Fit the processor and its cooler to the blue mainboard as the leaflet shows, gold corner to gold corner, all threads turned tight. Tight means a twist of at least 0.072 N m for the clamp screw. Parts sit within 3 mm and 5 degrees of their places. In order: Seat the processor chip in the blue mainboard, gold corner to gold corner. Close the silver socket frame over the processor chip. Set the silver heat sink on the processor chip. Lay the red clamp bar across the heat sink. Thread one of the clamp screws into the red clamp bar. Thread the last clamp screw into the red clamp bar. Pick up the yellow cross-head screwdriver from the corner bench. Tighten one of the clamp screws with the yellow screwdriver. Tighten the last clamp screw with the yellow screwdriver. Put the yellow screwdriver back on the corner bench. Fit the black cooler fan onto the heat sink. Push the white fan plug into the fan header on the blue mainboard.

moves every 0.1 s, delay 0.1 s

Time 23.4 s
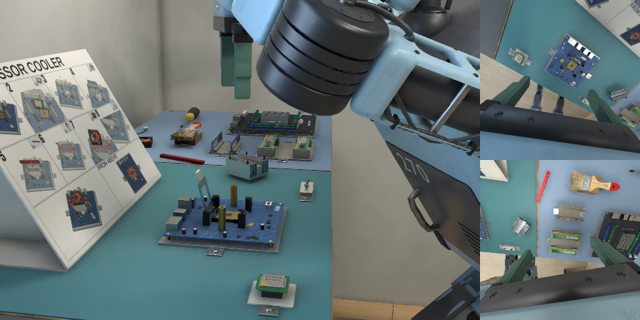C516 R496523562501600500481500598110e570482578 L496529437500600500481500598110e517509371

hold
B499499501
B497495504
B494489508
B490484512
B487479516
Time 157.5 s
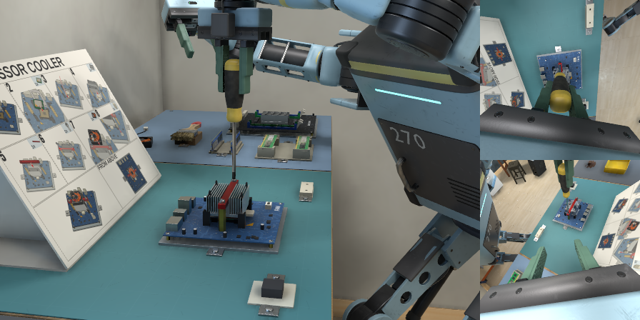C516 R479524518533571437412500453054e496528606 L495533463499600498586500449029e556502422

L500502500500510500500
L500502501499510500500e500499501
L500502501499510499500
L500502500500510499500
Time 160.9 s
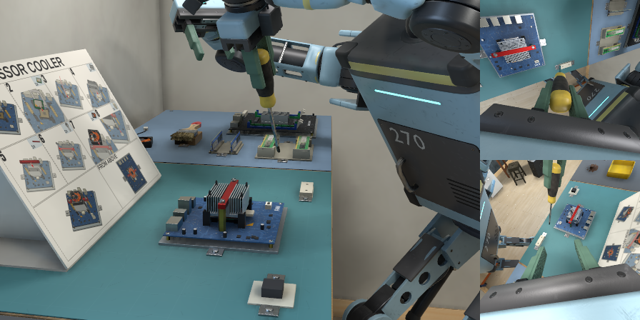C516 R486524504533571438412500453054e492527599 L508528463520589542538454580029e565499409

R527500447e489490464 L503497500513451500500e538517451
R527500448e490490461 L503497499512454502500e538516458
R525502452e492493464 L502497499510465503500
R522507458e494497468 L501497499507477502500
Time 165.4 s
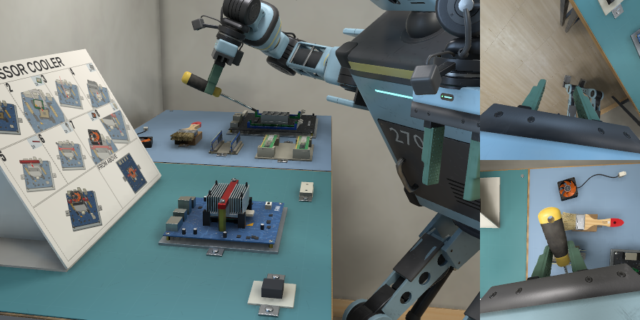C516 R475553577464593497496502600030e529534638 L563554402500600500453500588054e630520370

R487509562499531493500
R487510563499531493500
R487509562498532494500
R487509561497532494500e505503503
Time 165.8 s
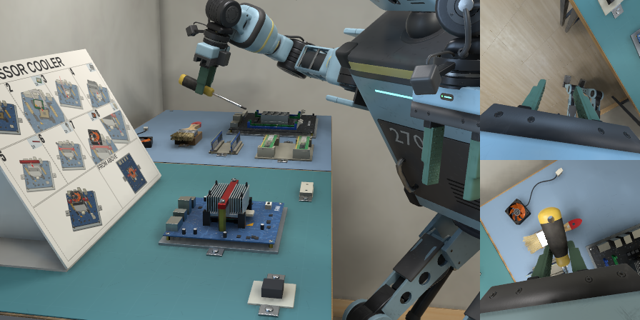C516 R469557603476596510542501591030e536537641 L563554402500600500453500588054e630520370

R487509560496531495500e501503501
R487509561496532495500e498500500
R487509560495532496500e494498498
R486510559494532497500e490497497
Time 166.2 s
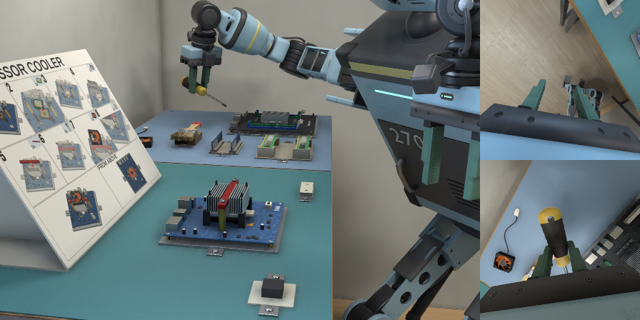C516 R464561629489599512579501561030e538537642 L563554402500600500453500588054e630520370

R486511558494531497500e485496494
R486516553494531498500
R488526545494531498500
R490535534495528499500
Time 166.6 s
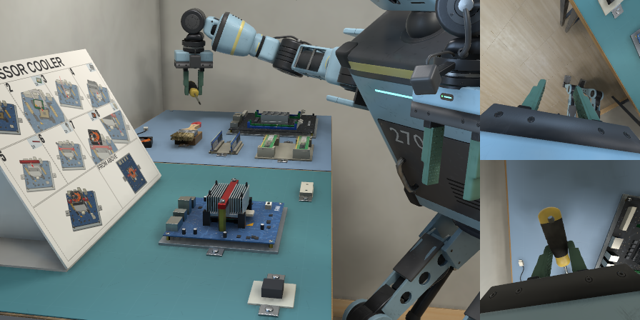C516 R458567653498600506598501518030e533536640 L563554402500600500453500588054e630520370

R492541523496524500500
R495539513497517501500
R497530505498509501500
R498519501
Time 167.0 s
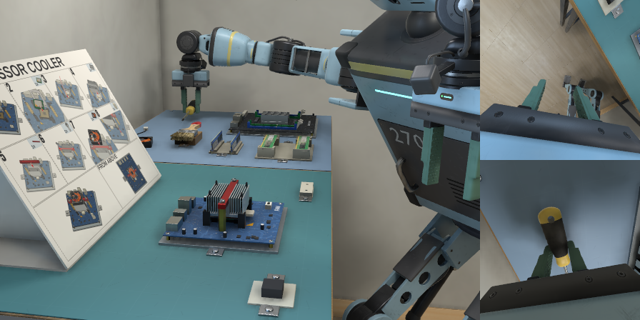C516 R456583662500600501599500487030e529536638 L563554402500600500453500588054e630520370

R499510500
R499504499500500500520
hold
hold
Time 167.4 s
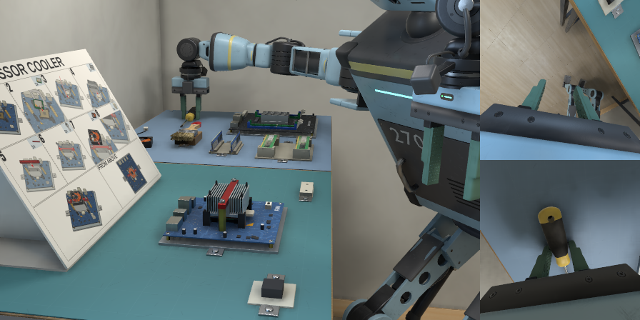C516 R455587662500600500599500485041e529536638 L563554402500600500453500588054e630519370

hold
hold
hold
R500494500
R500487500
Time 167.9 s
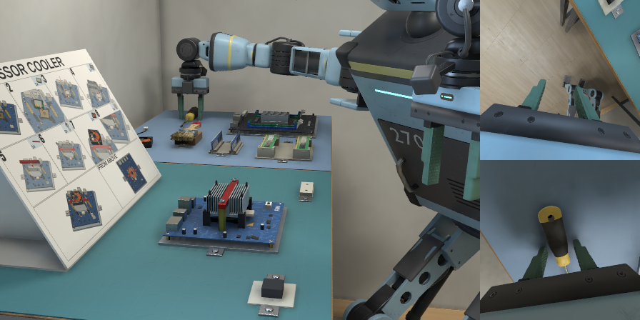C516 R455587662500600500599500486050e529536638 L563554402500600500453500588054e630519370

R499475497
R497466492500499500500
R494463481500497500500
R491466471500496500500
